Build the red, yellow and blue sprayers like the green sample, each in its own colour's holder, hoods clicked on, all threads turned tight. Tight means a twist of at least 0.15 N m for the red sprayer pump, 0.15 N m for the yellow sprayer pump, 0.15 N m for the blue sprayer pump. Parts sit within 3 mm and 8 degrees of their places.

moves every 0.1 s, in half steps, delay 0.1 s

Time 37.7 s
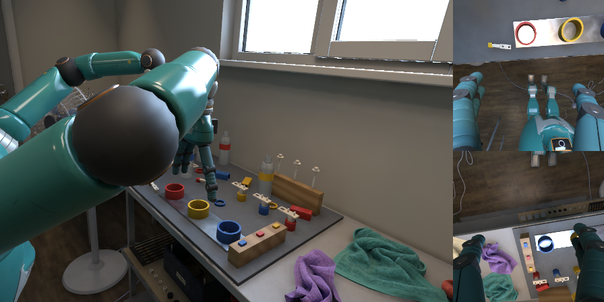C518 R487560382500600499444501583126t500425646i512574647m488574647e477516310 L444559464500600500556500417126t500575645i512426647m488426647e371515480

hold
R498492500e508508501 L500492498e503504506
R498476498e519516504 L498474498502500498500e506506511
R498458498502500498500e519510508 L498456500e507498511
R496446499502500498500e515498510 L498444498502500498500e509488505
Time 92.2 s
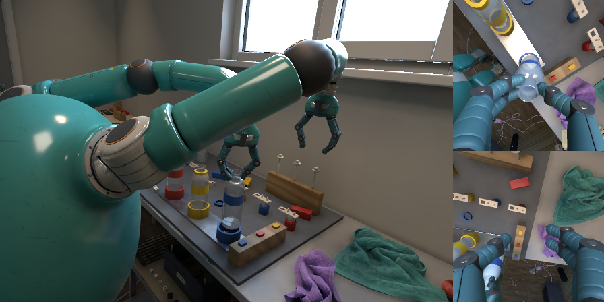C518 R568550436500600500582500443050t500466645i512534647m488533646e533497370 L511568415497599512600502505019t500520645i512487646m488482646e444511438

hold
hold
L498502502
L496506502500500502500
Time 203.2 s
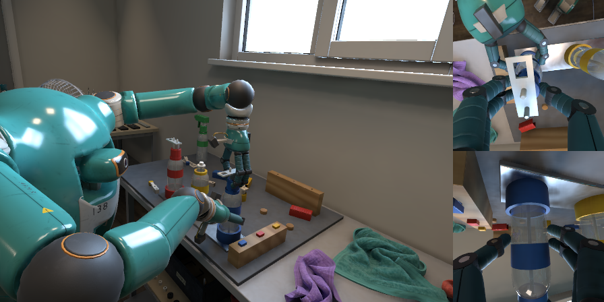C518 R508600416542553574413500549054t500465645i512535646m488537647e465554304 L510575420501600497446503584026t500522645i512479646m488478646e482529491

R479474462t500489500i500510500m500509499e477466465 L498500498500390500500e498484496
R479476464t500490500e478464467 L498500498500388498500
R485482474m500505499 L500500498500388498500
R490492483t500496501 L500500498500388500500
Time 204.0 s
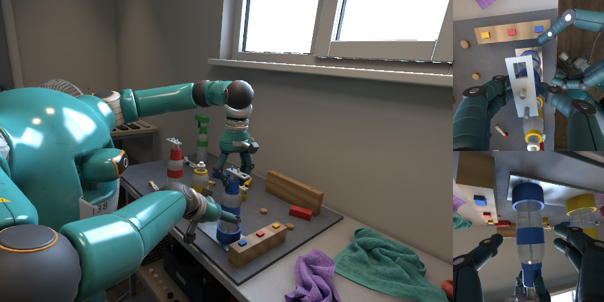C518 R503594407542553574413500549075t500453646i512545646m488546646e459546294 L510575419502600502422503438026t500522645i512479646m488478646e482525488

L502500500500386500500
L502500500500386498500
L502500500500386498500
L502500500500388500500
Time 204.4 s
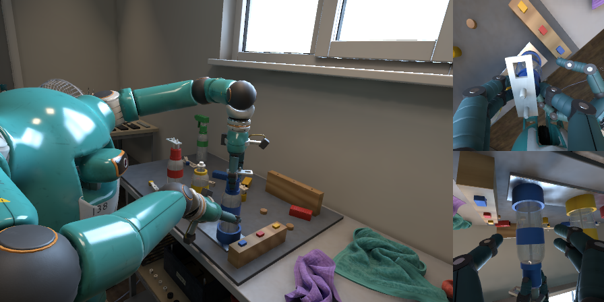C518 R503594407542553574413500549075t500453646i512545646m488546646e459546294 L510575419500600503485503401026t500522645i512479646m488478646e482522487

L502500500500388500500
L502500500500386500500
L500500502500386500500e494482501
L500500502502388500500
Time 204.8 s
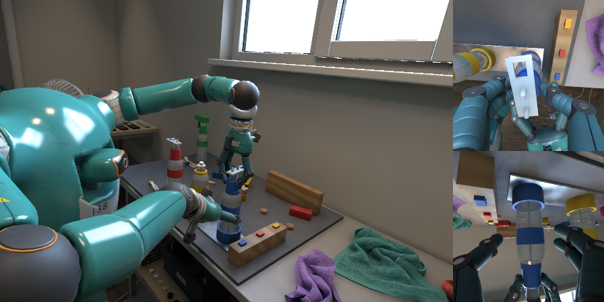C518 R503594407542553574413500549075t500453646i512545646m488546646e459546294 L510575419497600502573503432026t500522645i512479646m488478646e481520487

L500500502502388498500
L500502502500386498500
L500500502498388500500
L500502502500394500500
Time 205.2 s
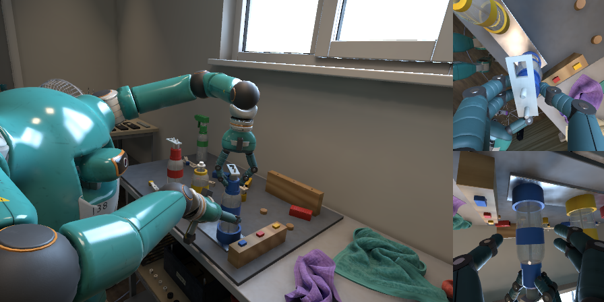C518 R503594407542553574413500549075t500453646i512545646m488546646e459546294 L510575419497600500599503510026t500522645i512479646m488478646e480517487

L500502502500434500500
L500502500500476500500
hold
hold
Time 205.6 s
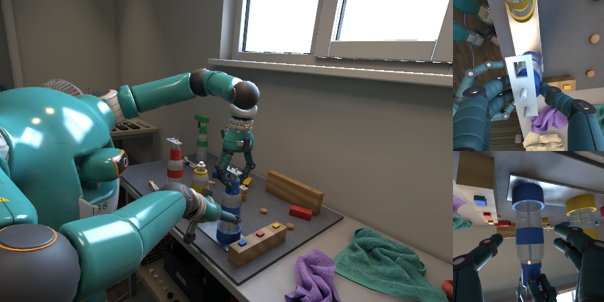C518 R503594407542553574413500549075t500453646i512545646m488546646e459546294 L510575420497600499587503548026t500522645i512479646m488478646e479515488

Lt500473488i500521492m500524490
L500500500t500491497i500507498m500509498
Lt500501500i500499500m500499500
Lt500502500i500498500m500498500
Lt500502500i500497500m500497500
Lt500503500i500496500m500496500
Lt500513500i500487500m500487500
Lt500513500i500487500
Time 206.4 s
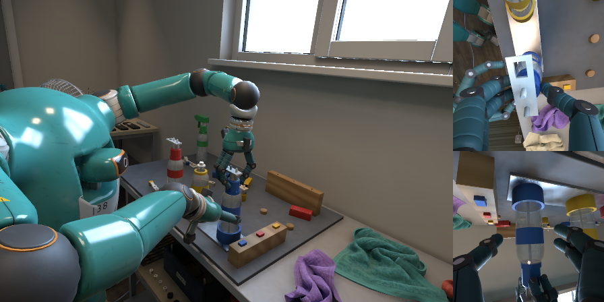C518 R503594407542553574413500549075t500453646i512545646m488546646e459546294 L510575420497600499588503548034t500525645i512475646m488475647e479515488

Lt500510500i500490500m500491500
Li500496500
hold
hold
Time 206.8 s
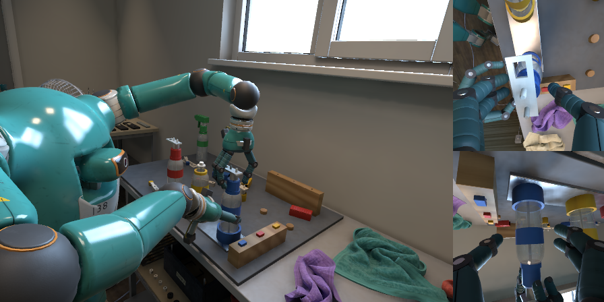C518 R503594407542553574413500549075t500453646i512545646m488546646e459546294 L511575420497600499588503548058t500538645i512464646m488463647e479515488

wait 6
L500496500
L500484500
L500468500t500496500i500504500m500504500
L500450502t500495500i500505500m500505500
L501436506m500505500
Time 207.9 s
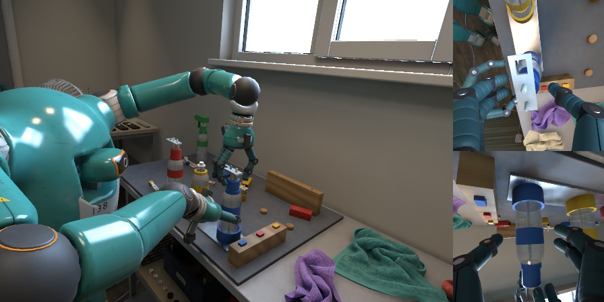C518 R503594407542553574413500549075t500453646i512545646m488546646e459546294 L511572420497600499588503548057t500537645i512464646m488464647e479514488

L505438526500498500500t500499500i500501500m500501500
L511450551500494500500t500492499i500506499m500507499
L516478579500492500500t500498500i500502500m500502500e476490551
L520504594500492500500t500492499i500507499m500507499e474502564
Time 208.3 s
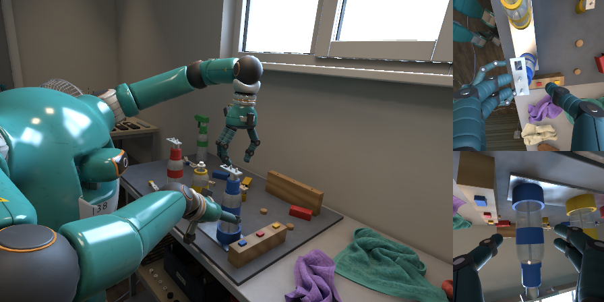C518 R503594407542553574413500549075t500453646i512545646m488546646e459546294 L512559426497600498586503550048t500533645i512468646m488468647e476509491

L521536598502492500500t500502501i500499501m500499500e476518566
L518558592502492500500
L517568587500492500500
L517574587500492500500
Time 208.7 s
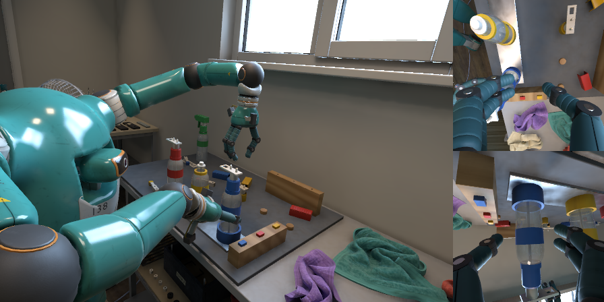C518 R503594407542553574413500549075t500453646i512545646m488546646e459546294 L516565446498600499583503555042t500530645i512471647m488471646e470512505

L519574584502492500500
L519574584502492500500
L517572583500492498500
L517572583500492498500
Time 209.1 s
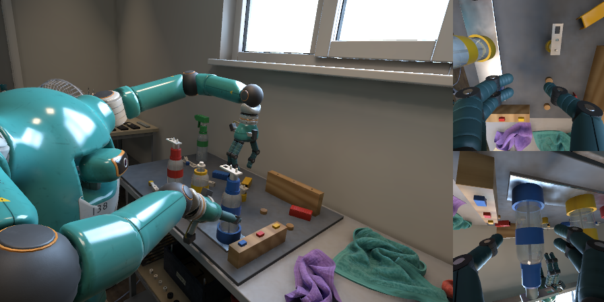C518 R503594407542553574413500549075t500453646i512545646m488546646e459546294 L520581465497600499580503560045t500531646i512470647m488470646e466520516

L516570575500494500500
L514564561500494500500
L509548539
L502528518
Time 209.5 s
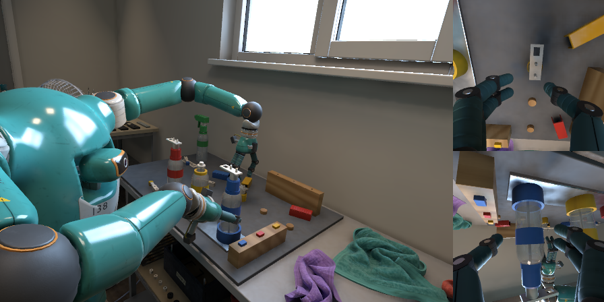C518 R503594407542553574413500549075t500453646i512545646m488546646e459546294 L523595480498600499577503564045t500531646i512470647m488470646e462526522

L501512504
hold
L500500498
hold
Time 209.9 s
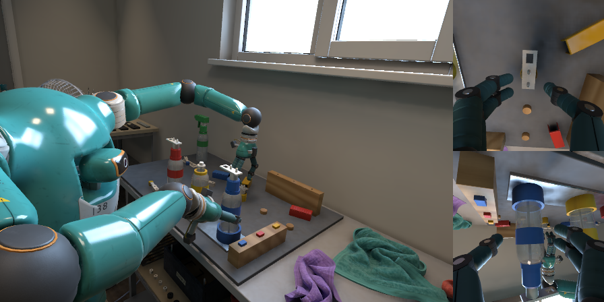C518 R503594407542553574413500549075t500453646i512545646m488546646e459546294 L524601484498600499576502565045t500531646i512470647m488470646e462528523

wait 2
L500506500t500497499i500503499m500501500e502494498
L502518502t500489498i500508498m500507499
L502536502t500496499i500503499m500502500
L500552502t500489497i500509498m500509498
